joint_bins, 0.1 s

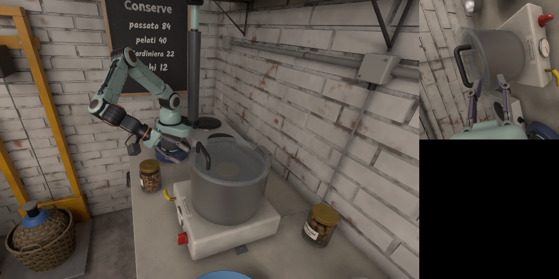R joints 10 43 28 89 -60 49 24, 327 253 261, -38 73 -57, 41 -41 -81, 32. Camera 761 525 586, -81 -34 -47, -41 91 5

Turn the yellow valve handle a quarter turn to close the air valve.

127 145 126 115 125 145 126 89
